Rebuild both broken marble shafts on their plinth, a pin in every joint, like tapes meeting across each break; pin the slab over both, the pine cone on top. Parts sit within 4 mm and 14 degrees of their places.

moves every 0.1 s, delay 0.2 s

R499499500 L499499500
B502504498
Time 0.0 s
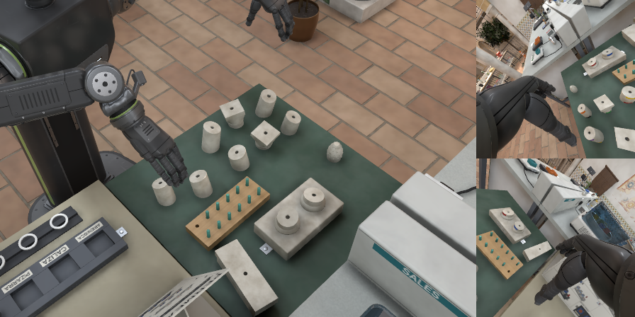C550 R468697410500600500583500444081t513490603i518589604m503590605r489590602l476588586e376653399 L522689506500600500417500556080t513510603i518411604m503410605r489410602l476412586e472643589

B508514494
B515526488
B521537482
B526546478
B529550477
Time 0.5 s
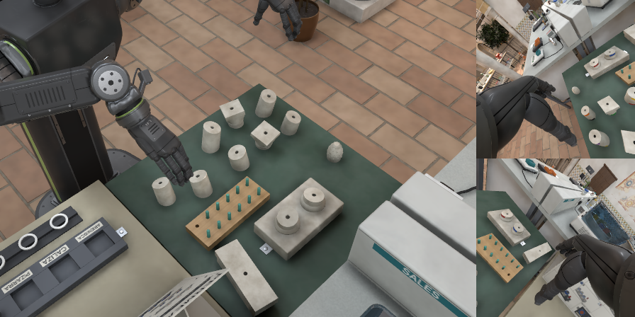C550 R475697412500600500581500442081t513490603i518589604m503590605r489590602l476588586e383653405 L532689506500600500419500559080t513510603i518411604m503410605r489410602l476412586e485643590

B529550477
B527546478
B523539481
B516529487
B509516493
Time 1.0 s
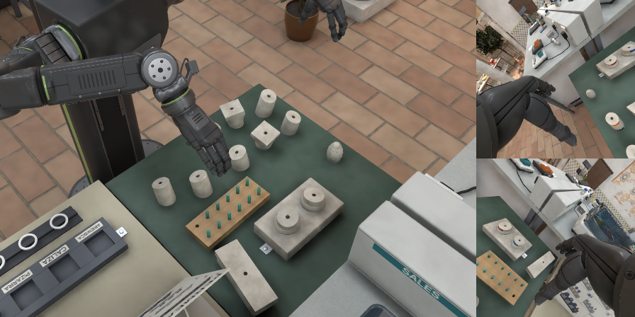C550 R494697417500600500576500435081t513490603i518589604m503590605r489590602l476588586e399653417 L559690506499600500424500565080t513510603i518411604m503410605r489410602l476412586e517643594

R495499500
hold
hold
hold
hold
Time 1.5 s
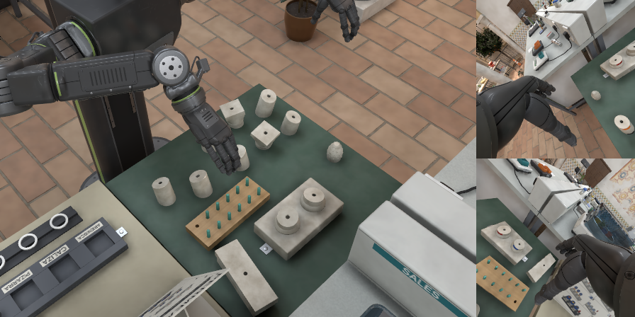C550 R494696417500600500575500434081t513490603i518589604m503590605r489590602l476588586e402653419 L560689506500600500425500566080t513510603i518411604m503410605r489410602l476412586e522642594

hold
L498499501
hold
hold
hold
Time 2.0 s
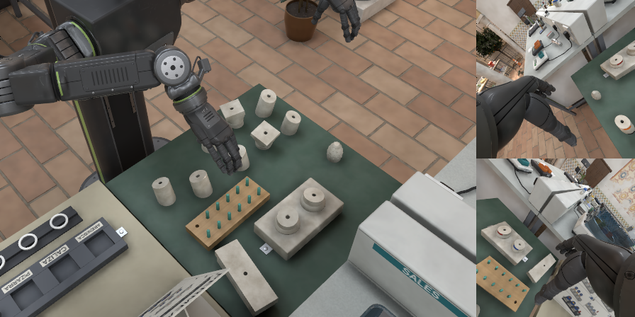C550 R495697418500600500575500434081t513490603i518589604m503590605r489590602l476588586e402653419 L561689506500600500425500566080t513510603i518411604m503410605r489410602l476412586e522643594

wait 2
Re501498499 Le501497499
R499500501e501496499 Le502495499
Re501493498 L499500501e503492499
Re502492497 L499501501e503490499
R499500500e502490497 Le504487499
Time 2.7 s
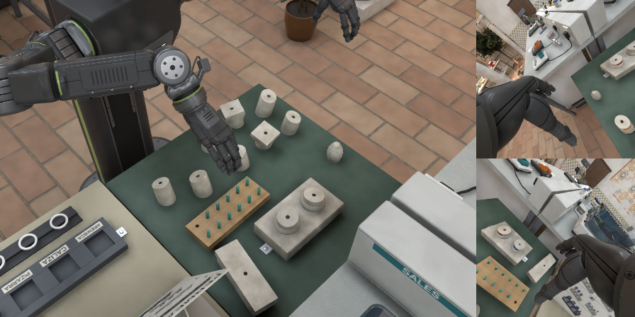C550 R495697418500600500575500434081t513490603i518589604m503590605r489590602l476588586e402652419 L561689506500600500425500566080t513510603i518411604m503410605r489410602l476412586e522641594

Re502489497 Le504485498
Re502487496 Le505484498
Re503486496 Le505482497
Re503484496 Le506481497
Re503484496 Le506480496
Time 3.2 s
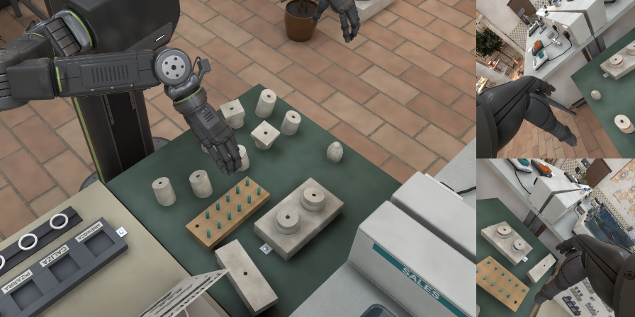C550 R495697417500600500575500434081t513490603i518589604m503590605r489590602l476588586e403647417 L561689506500600500425500566080t513510603i518411604m503410605r489410602l476412586e524635594

Re504484496 Le506480496
Re504485496 Le506480495
Re504485496 Le507480495
Re505484496 Le507480494
Re505484496 Le507480494
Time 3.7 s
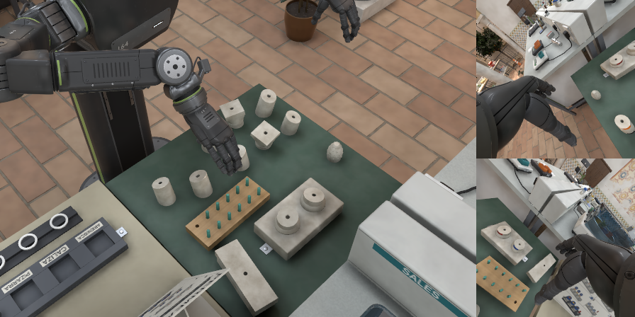C550 R495697417500600500575500434081t513490603i518589604m503590605r489590602l476588586e404640416 L561689506500600500425500566080t513510603i518411604m503410605r489410602l476412586e526626593

Re505485496 Le507480493
Re506485496 Le508481493
Re506485496 Le509481493
Re506484496 Le509482493
Re506486497 L499499500e508484493
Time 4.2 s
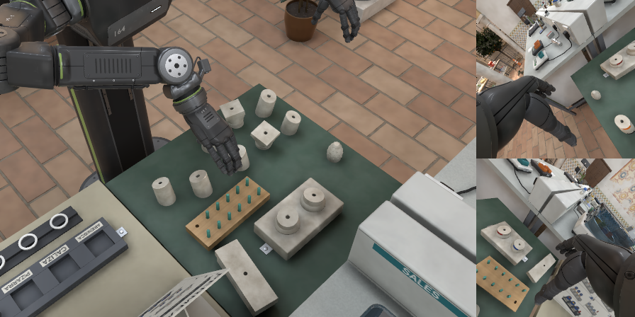C550 R495697418500600500575500434081t513490603i518589604m503590605r489590602l476588586e406633414 L561689506500600500425500566080t513510603i518411604m503410605r489410602l476412586e529617591

Re505489498 Le507487494
R499499501e504492498 Le505490495
Re503494499 Le504493496
Re503495499 L499498501e503495497
Le503496498
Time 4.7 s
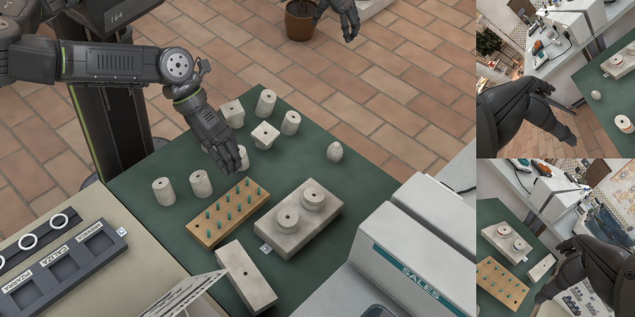C550 R495697418500600500575500434081t513490603i518589604m503590605r489590602l476588586e408628413 L561689506500600500425500566080t513510603i518411604m503410605r489410602l476412586e532612589

hold
hold
hold
R499498500
Rm500498500
Ri498500500m500484499r500491501l500498501
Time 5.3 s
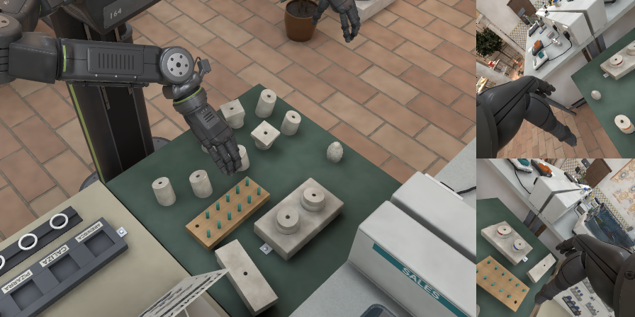C550 R495697418500600500575500434081t513490603i518589604m503590605r489590602l476588586e408627413 L561689506500600500425500566080t513510603i518411604m503410605r489410602l476412586e533611588

Ri496500500m500463488r500464495l502480506
Ri496500500m501453468r502446473l505455497
Ri497500500m502464463r502456456l506448473
Rm502483472l504466460
Rm501496488
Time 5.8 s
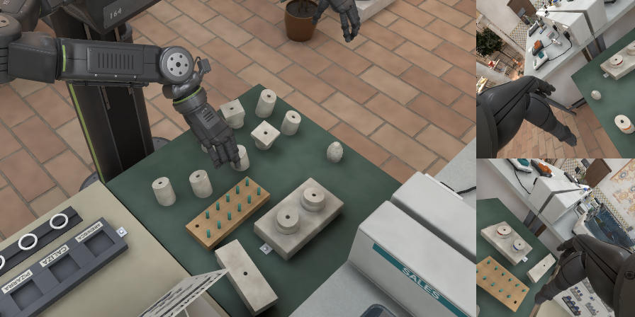C550 R495697417500600500575500434061t513490603i513589604m505539572r491534569l481536574e408627413 L561689506500600500425500566080t513510603i518411604m503410605r489410602l476412586e532611588

Rm500499494l500500487
Rm500500496r500500498l501500498
Rr500500498l500500498
Li501500500r500509501l500502501
Rr500500498 Lm501500500r500536496l502520506
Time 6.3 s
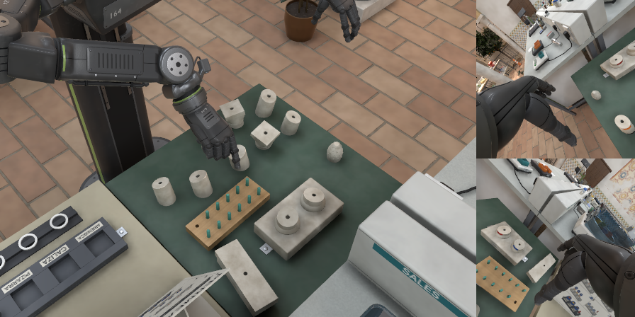C550 R495697417500600500575500434061t513489603i513589604m505537563r491533558l482532551e408627413 L561689506500600500425500566080t513510603i518411604m503410605r489410602l476412586e532611588

Rr500500498 Li502500500m502500500r502554473l505545497
Lr502545457l506552474
Lr502522461l504534460
hold
Ll500500487
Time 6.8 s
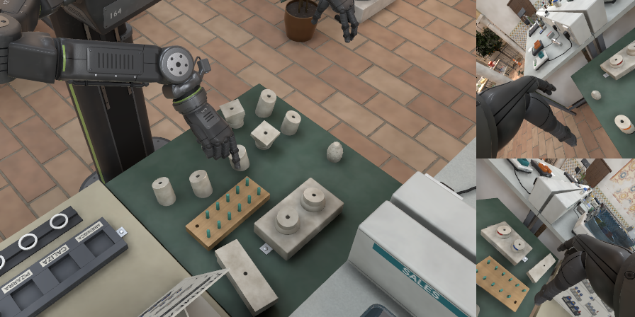C550 R495697417500600500575500434061t513489603i513589604m505537563r491533556l482533550e408627413 L561689506500600500425500566080t513510603i520411604m505410605r491467564l482468566e532611588

Lr500500498l501500498
R499500502501500500500 Lr500500498l500500498
R499502506505502499500
R500505513512506497500
R501508521521511495500e499507498 Lr500499499
R502509530531517494500e499507498
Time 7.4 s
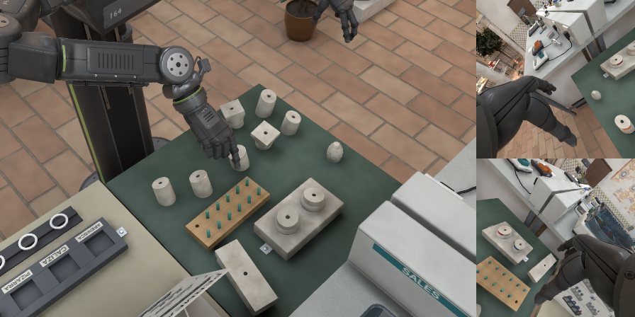C550 R495697420501600506574503432061t513489603i513589604m505537563r491533556l482533550e408628412 L561689506500600500425500566080t513511603i520411604m505410605r491467557l482467551e532611588

R504508538541523493500e499508498
R508503544550529493500e499511497
R512496547559537493500e497515496 Lr500500499
R517488545566544495500e497516496
R522479537573551497500e496517496
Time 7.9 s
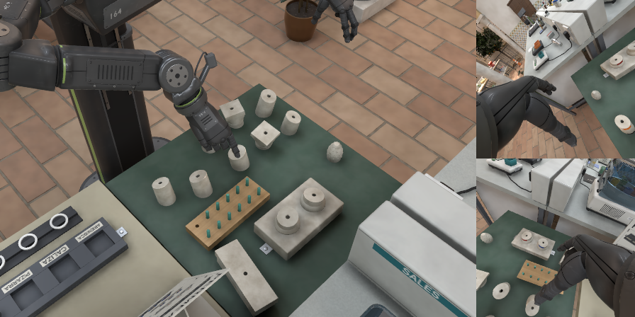C550 R498700435519583553553537423061t513489603i513589604m505537562r491533556l482533550e407632411 L561689506500600500425500566080t513511603i520411604m505410605r491466556l482467551e532611589

R527472524579557501500e495519496
R529469506584562505500e494521496
R529470487588565508500e492523496
R526477468591567511500e492522497
R520489451594569513500
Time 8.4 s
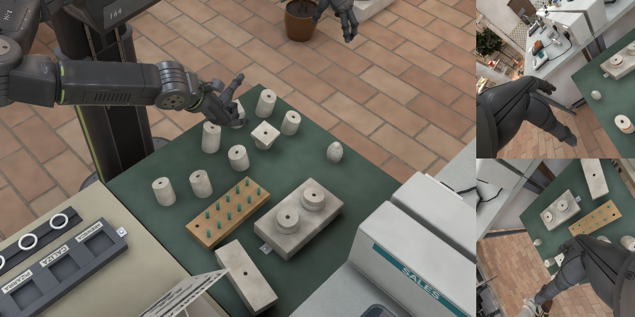C550 R513686446583497555505600498061t513489603i513589604m505537562r491533556l482533550e405639410 L561689506500600500425500566080t513511603i520411604m505410605r492467555l482467550e532611589

R510505440594569515500
R499520436593568516500
R487535438590567516500
R476546445586566515500
R467554456580565515500
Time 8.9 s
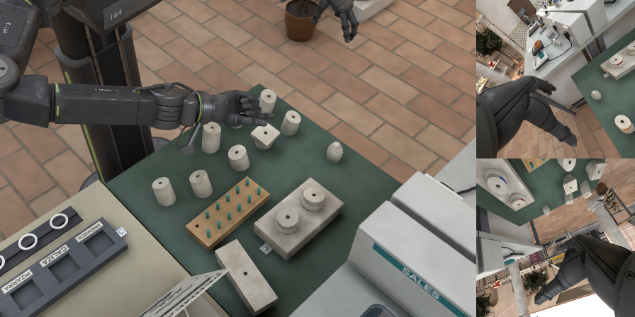C550 R517689419585518451543528586061t513489603i513589604m505537562r491533556l482533550e401647409 L561689506500600500425500566080t513511603i520411604m505410605r492467555l482467550e532611589

R462555468573562514500
R459554480565558514500
R459548491556553513500
R462541499548546513500
R466534504539539512500
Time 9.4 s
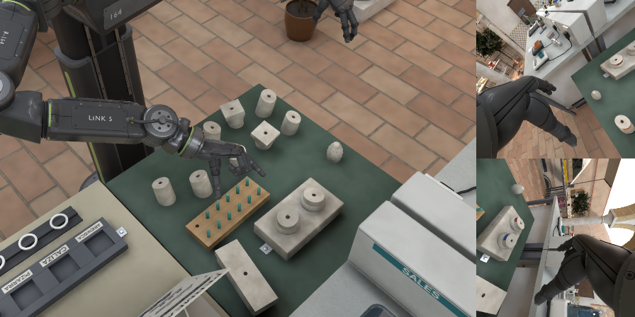C550 R502712405529585455595479523061t513489603i513589604m505537562r491533556l482533550e397655409 L561689506500600500425500566080t513511603i520411604m505410605r492467555l482467550e532611589

R472526506530531510500
R479518507521523508500
R487510505513514505500
R494504503506507503500
hold
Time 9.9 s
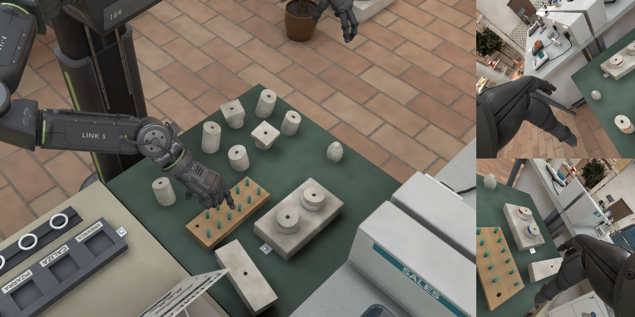C550 R488726408501600498593498464061t513489603i513589604m505537562r491533556l482533550e395657410 L561689506500600500425500566080t513511603i520411604m505410605r492467555l482467550e532611589

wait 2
R499499500500500500500
hold
L499499502
L503499506499499500500
L509498514499496499500
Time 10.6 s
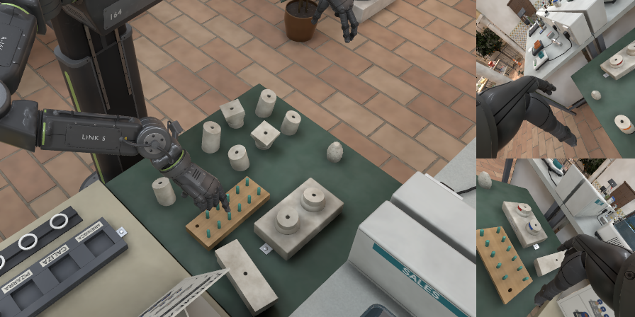C550 R488727408500600500593500462061t513489603i513589604m505537562r491533556l482533550e395657409 L561689506500600500425500566080t513511603i520411604m505410605r492467555l482467550e532611589

L517498524498493499500e496505518
L523499535497491499500e493508527
L526503544496489500500e491514535
L526509550495488501500e489524541
L522517552493487503500e488534544
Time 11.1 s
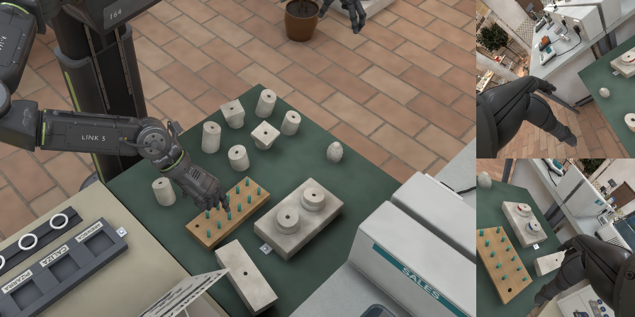C550 R488726408500600500593500462061t513489603i513589604m505537562r491533556l482533550e395657410 L570689519500600495418503557080t513511603i520411604m505410605r492467555l482467550e530615599

L515527548492489505500e488545543
L505539537491491508500e491554537
L494550519490495510500e495567529
L482557497488500512500e500575517
L468560470488507512500e507581502
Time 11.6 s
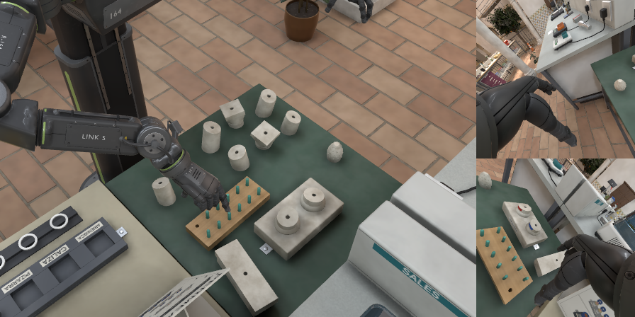C550 R488726409500600500593500462061t513489603i513589604m505537562r491533556l482533550e395657410 L574702534493598483411501545080t513511603i520411604m505410605r492467555l482467550e525634617

L455558444488514512500e512582485
L443549422489521509500e519577465
L433538408490527506500e524565449
L423526401492533502500e528550435
L417515403494537498500e530533424
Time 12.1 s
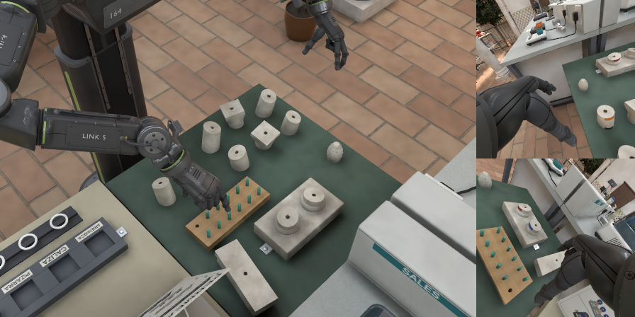C550 R488726408500600500593500462061t513489603i513589604m505537562r491533556l482533550e395657410 L555726510472591471423496563080t513511603i520411604m505410605r492467555l482467550e530668609

L416506412496538493500e529517419
L419501426498539488500e525502418
L426500442500538484500e521489420
L437502457502535482500e516478425
L450504471503532481500e511471433
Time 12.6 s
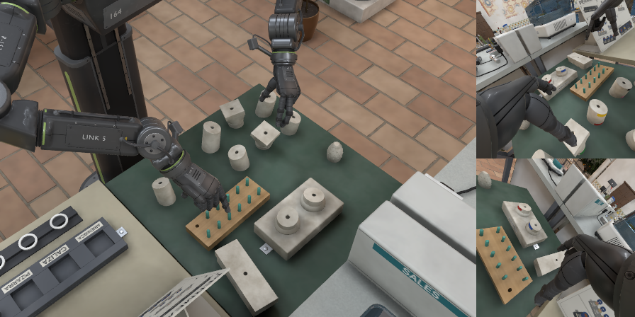C550 R488727408500600500593500462061t513489603i513589604m505537562r491533556l482533550e395657409 L520730474469594485469505595080t513511603i520411604m505410605r492467555l482467550e542676575

L463505481504528481500e506469442
L474505489504523482500e502470452
L484504494503518484500e500473463
L491503498502513487500e499477473
L496502500502509492500
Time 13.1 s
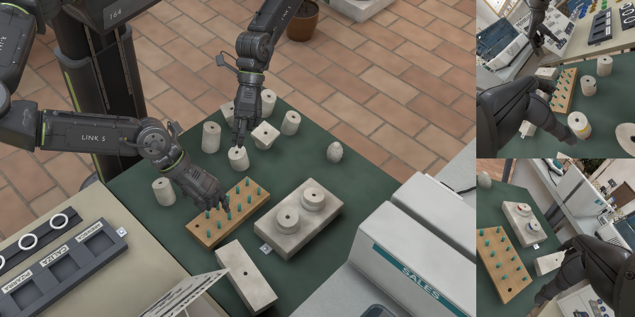C550 R488727408500600500593500462061t513489603i513589604m505537562r491533556l482533550e395657409 L504733465495600499513502599080t513511603i520411604m505410605r492467555l482467550e545664551

hold
hold
L499499501500500499500
hold
hold
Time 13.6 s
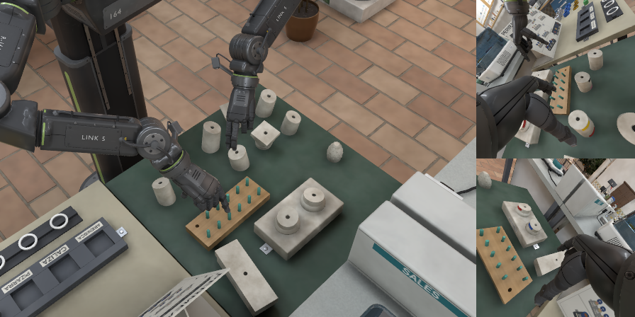C550 R488727408500600500593500462061t513489603i513589604m505537562r491533556l482533550e395657410 L503733465500600500519500598080t513511603i520411604m505410605r492467555l482467550e544660547

R499508502t500501500i500499500
R499518502t500507501i500493501 L500500501
R499532502t500511501i500488501
R500542502t500515501i500485501
R499547502t500513500i500486500e513521503
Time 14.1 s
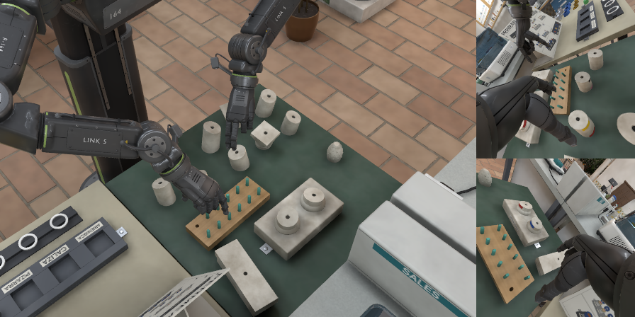C550 R488734408500600500593500462048t513498604i513579605m505537562r491533556l482533550e396660410 L503733465500600500519500598080t513511603i520411604m505410605r492467555l482467550e544660546

R499545502t500512500i500487500
R499535502t500513500i500488500
R499525502t500513500i500488500
R499514502t500510500i500489500
Rt500509500i500495500
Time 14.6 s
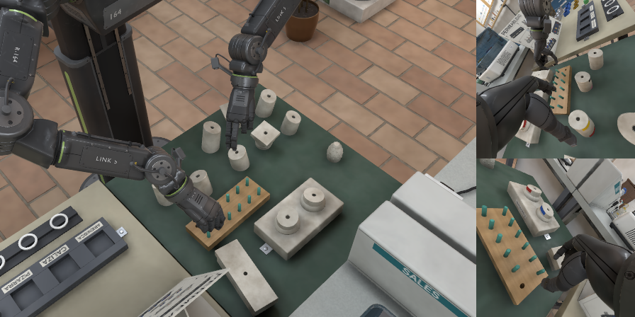C550 R488750409500600500593500462021t513515605i513561605m505537562r491533556l482533550e401668411 L504733465500600500519500598080t513511603i520411604m505410605r492467555l482467550e544660547

R500501501t500503500i500496500
Rt500504500
Rt500502499i500496499
Rt500507498i500492498m500500497r500500498l501500498
Rt500501500i500499500m499500500r500500499l501500500
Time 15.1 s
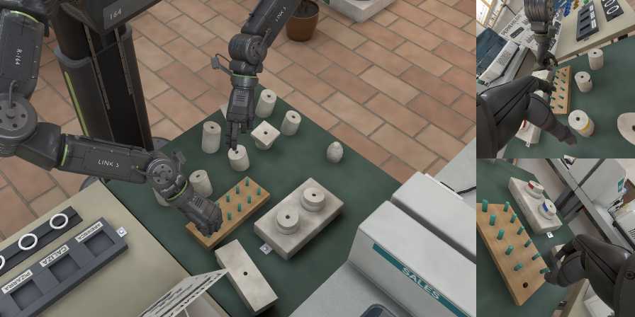C550 R488752409500600500593500462009t513524604i513554605m505537562r491533556l482533550e401669411 L504733465500600500519500598080t513511603i520411604m505410605r492467555l482467550e544660547

R499498501t500504499i500497499m500500499r500501499l500500499
R499498502t499498501i499504501m500500502r500500501l500500501
Rt500498501
Rm500500501
hold
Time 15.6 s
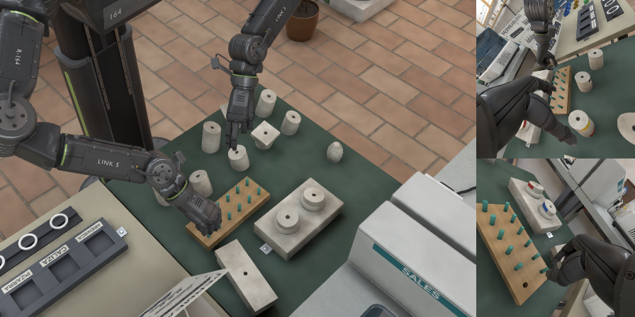C550 R487751409500600500593500462007t513525604i513553605m505537562r492533556l482533550e401669411 L503733465500600500519500598080t513511603i520411604m505410605r492467555l482467550e544660547

hold
R500504500
R500509499
R500511500
R500509500
R500508501
R500507501
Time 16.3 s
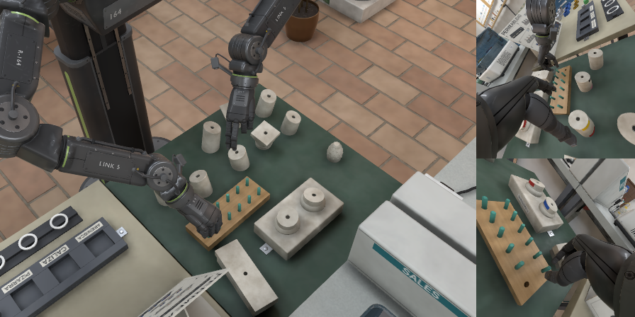C550 R488754409500600500593500462008t513524605i513554605m505537562r492533556l482533550e402671412 L503733465500600500519500598080t513511603i520411604m505410605r492467555l482467550e544660547

hold
R500501501
hold
hold
R499500501
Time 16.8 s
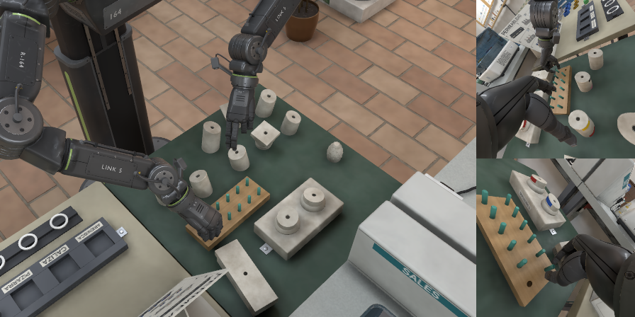C550 R488757409500600500593500462008t513524605i513554605m505537562r492533556l482533550e402672412 L503733465500600500519500598080t513511603i520411604m505410605r492467555l482467550e544660547

R499500501500500499500t500504500i500498500
Rt500507500i501496500
Ri501496500
Rt500506499i501495500
Rt500506499i500496500
Rt500504500
Rt500504498i500496498m500500499r500501499
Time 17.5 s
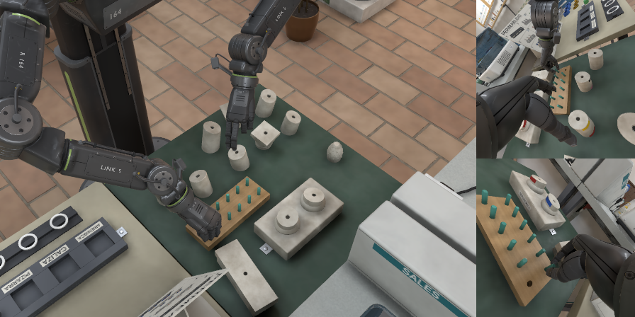C550 R488757409501600500593499462000t513531605i514549606m505537562r492533556l482533550e402673412 L503733465500600500519500598080t513511603i520411604m505410605r492467555l482467550e544660547

Rt501508497i502491497m500500497r500500498l500500498
R500498500i502491496r500500497l501500498 L499501501t500497501i500505501m500503500
R500492501t501509497m500500497 L499508501502500498500t500492501i500508501m500508500
R500485501i501492497m500500497r500500498l501501498 L498518500504501495500t500488501m500512500
R505476501r500500498 L497527500506501491500t500494500i500505500m500505500
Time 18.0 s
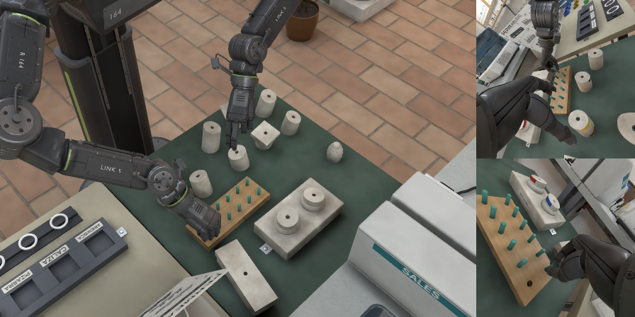C550 R488756409501600500593499462000t513532604i514548605m505537560r492533553l482533548e402672412 L503734465501600501519499598080t513508604i520416605m505414605r492467555l482467550e544660546

R512470500m500500497r500500498l500500498 L496532500508501489500t500496500i500505500m500505500
R527467500 L498530500507501490500t500497500i500503500
R541468501m500500497r500500498l500500498e534485499 L499525501505501492500t500491501i500504501m500505500r500499498l501500498
R553471504500500499500e546487502 L500515501t500498500i500501500m500501500r500499500l501500500
R559476507 L500507502t500501500r500500501
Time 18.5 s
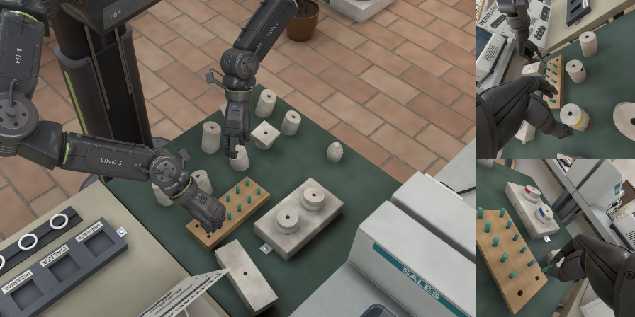C550 R495744408501600500593499462000t513532604i514548605m505537556r492533551l482533546e406667411 L503746464514598510519487597062t513497605i520423606m505423605r492466555l482467550e540666538

R561480511m500501498r500501498l500501498 Ll500500501
R562484514499500499500
R561486518
R561489522499500498500
R559492527499501498500r500501499l500501499e554504531
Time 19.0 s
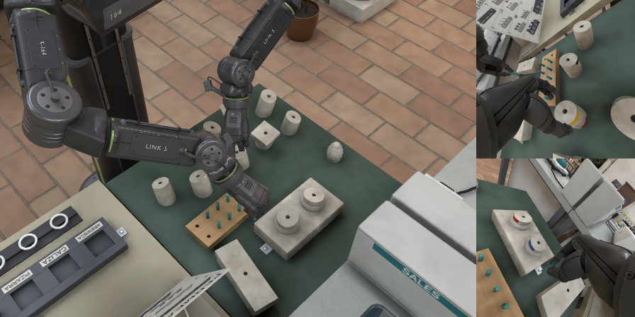C550 R522736412502600500593499462000t513532604i514548605m505538553r492534548l482534543e429665416 L503748465516598511519486597062t513498605i520423605m505423605r492466556l482467550e540667537

R556496531e553505536
R548500532e547507537
R539504532499500498500e538510535
R527509525t502509497r499501499e528511530
R516511518499500499500
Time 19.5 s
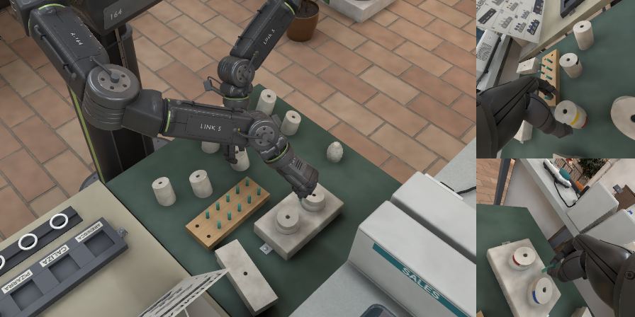C550 R544735423503600500592498462000t513532604i514548605m505538553r492535547l482535542e451667430 L503748465516598511519486597062t513498605i520423605m505423605r492466556l482467550e540667537

R506510509
R501505504
hold
hold
hold
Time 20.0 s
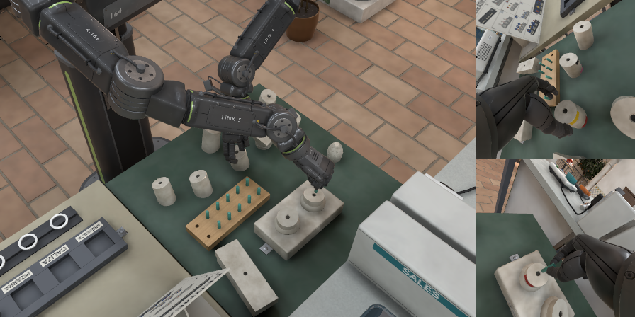C550 R550738429503600499592497462000t513532604i514548605m505538553r491536547l482535542e456669436 L503748465516598511519486597062t513498605i520423605m505423605r492466556l482467550e540667537

hold
hold
R498499500 L499499501
L498499501
hold
R498499501
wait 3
R497500503 L500500500500499500500
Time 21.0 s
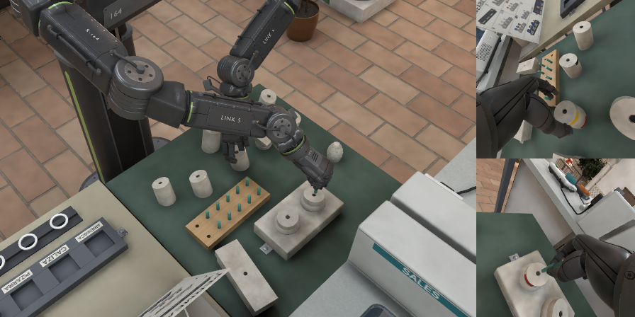C550 R550738429504600499592496462000t513532604i514548605m505538553r491536547l482535542e455669435 L503748465516598511519486597062t513498605i520423605m505423605r492466556l482467550e540667537

R496502504 L501502500
R496503504 L501503501
R498504502 L500505501
R499505501 L500505501
R499506501 L500506501
R498505501 L500506501
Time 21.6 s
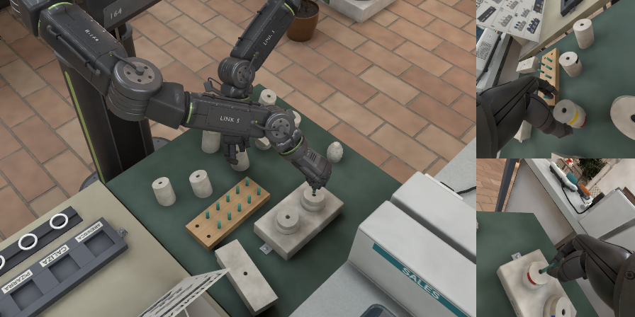C550 R549740429504600499592496462000t513532604i514548605m505538553r491536547l482535542e455670436 L504750465515598511519486597062t513498605i520423605m505423605r492466556l482467550e540668537

R498505501 L500505502
R498505500 L500505501
R499505500 L500505501
R499505500 L500506501
R499505501 L500506502
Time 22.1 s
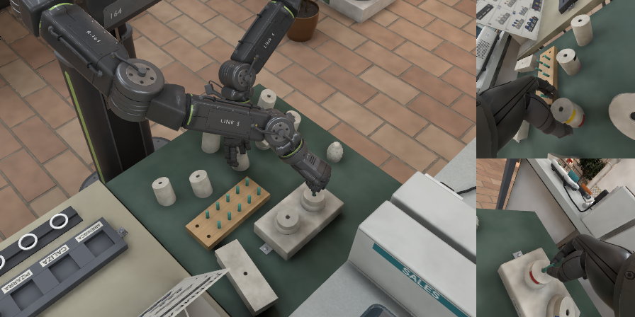C550 R549743429503600499592496462000t513532604i514548605m505538553r491536547l482535542e455672437 L504753465516598511519486597062t513498605i520423605m505423605r492466556l482467550e539670538

R498505501 L500506502
R498505501 L500505501
R498505501 L500505501e499500497
R499505501 L500505501
L500505501
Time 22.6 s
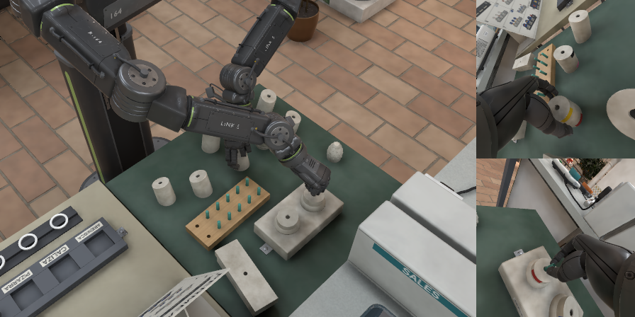C550 R549746429504600499592496462000t513532604i514548605m505538553r491536547l482535542e456674438 L504755466515598511519486597062t513498605i520423605m505423605r492466556l482467550e539671538

L500505501
hold
hold
L499500501
R498499501
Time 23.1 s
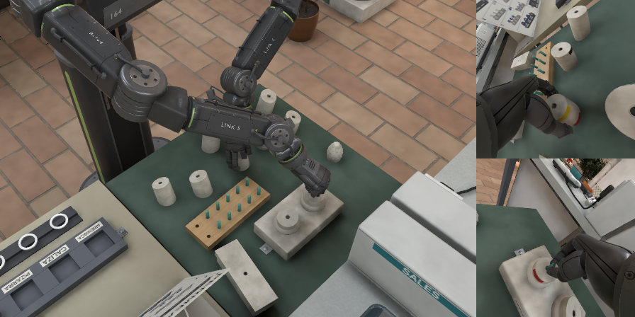C550 R549746429504600499592496462000t513532604i514548605m505538553r491536547l482535542e456674439 L505757466515598511519486597062t513498605i520423605m505423605r492466556l482467550e538672537

hold
Rt501506498i501493498 Lt500498500i500503500m500503500
Rt500502499i500498499 Lt500496500i500505500m500505500
Rt500499500i500501500 Lm500505500
Rt500499500 Lt500496500i500505500m500505500
Rt500498500i500502500 Lt500496500i500505500m500505500
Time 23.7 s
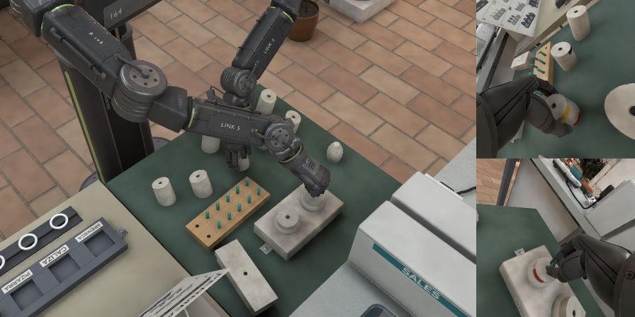C550 R549746429504600499592496462000t513531604i514549605m505538553r491536547l482535542e456674439 L505757466515598511519486597055t513495605i520428605m505427605r492466556l482467550e538672537

Rt500498500i500502500 Lt500496500i500505500m500505500
Rt500497500i499503500 Lt500496500i500505500m500505500
Rt500497500i499502500m500499502r500499502l500499502 Lt500496500i500505500m500505500
Rt500497500m500498504r500499503 Lt500496500i500499500m500505500
Rm500499506r500498506l501498505 Lt500497500i500501500m500501500
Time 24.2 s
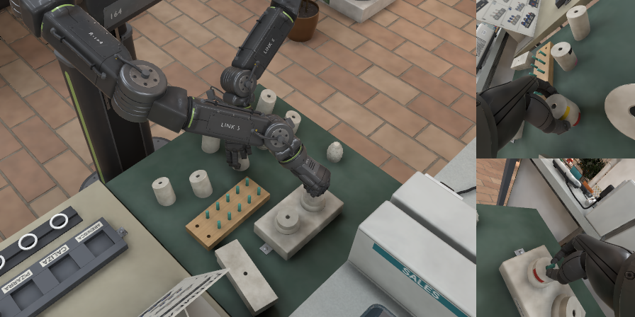C550 R549747429504600499592496462005t513528604i513553605m505537554r491535548l481535543e456674439 L505757466515598511519486597044t513491605i520434605m505434605r492466556l482467550e538672537

Rr500500504l501499503 Lt501488499i500505500m500504499r500500498l500500498
Rt500499500m500500503r500500503 Lt501480497i499510499m500508498
R498498501t500498500i500501500m500500502r500500502l500500501 Lt501479496i499511498m500510497r500500497l501500498
R498491501m500500502l500500501 Lt502478496i499513498m500512497l501499498
R496483500m500500502r500500502l500500501 L499498500m500512497r500500498
